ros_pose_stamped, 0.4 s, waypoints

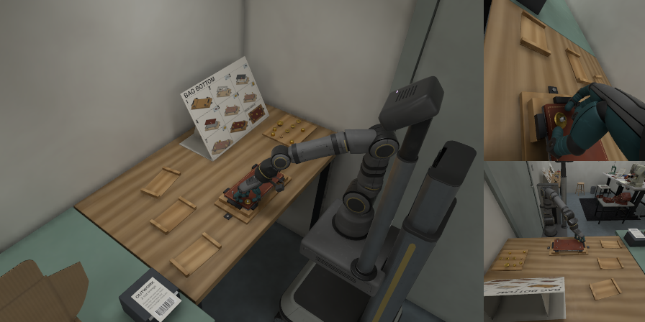R 360 273 39, 0 0 -100, 73 68 0, 19, tips 13 17 91, 14 61 91, 6 37 58. Base. Camera -179 1008 1006, 46 -60 -65, -79 -62 1
pose: {position: {x: 0.3598, y: 0.2730, z: 0.0391}, orientation: {x: 0.399, y: 0.917, z: 0.001, w: 0.001}}
gripper: {position: 0.0189}
thumb: {thumb_x: 0.0133, thumb_y: 0.0174, thumb_z: 0.0906}
index: {index_x: 0.0141, index_y: 0.0608, index_z: 0.0913}
middle: {middle_x: 0.0055, middle_y: 0.0370, middle_z: 0.0580}
base: {forward: 0.0000, left: 0.0000, turn_left: 0.000}

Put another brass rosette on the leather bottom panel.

pose: {position: {x: 0.3599, y: 0.2730, z: 0.0487}, orientation: {x: 0.400, y: 0.917, z: 0.001, w: 0.000}}
gripper: {position: 0.0194}
thumb: {thumb_x: 0.0132, thumb_y: 0.0170, thumb_z: 0.0906}
index: {index_x: 0.0139, index_y: 0.0615, index_z: 0.0913}
middle: {middle_x: 0.0055, middle_y: 0.0370, middle_z: 0.0620}
base: {forward: 0.0001, left: -0.0003, turn_left: 0.000}
